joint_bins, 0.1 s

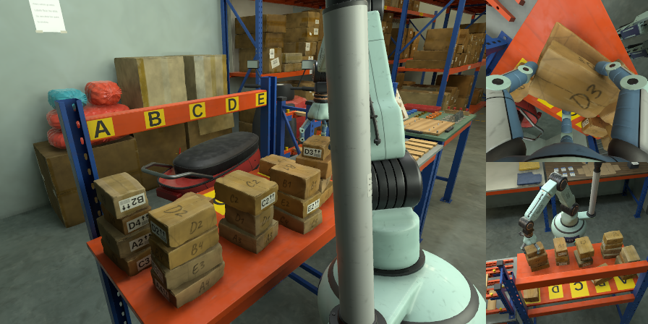R joints 46 14 101 8 59 -157, 321 -327 216, 0 0 -100, -30 95 0, 95, tips 0 -57 146, 49 28 147, -46 26 146. Torso joints 239. Base. Camera -238 573 545, 68 -63 -37, -68 -73 -2

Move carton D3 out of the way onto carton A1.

128 128 128 128 128 128 145 128 125 128 133 130 129 124 131 129 128 128 128 128
